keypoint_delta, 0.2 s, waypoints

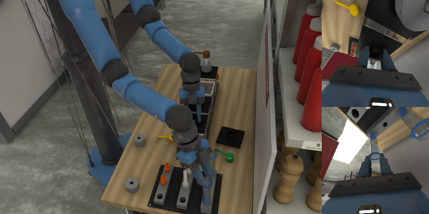R 63 743 512, 30 91 -30, 71 0 70, 27. L 50 753 797, -1 94 -34, 100 0 -1, 36. Base. Camera 920, -7 65 76, 99 10 0

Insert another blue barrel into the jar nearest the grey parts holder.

R500482500510500510490500490 L500500500513500500487500500 B500500500
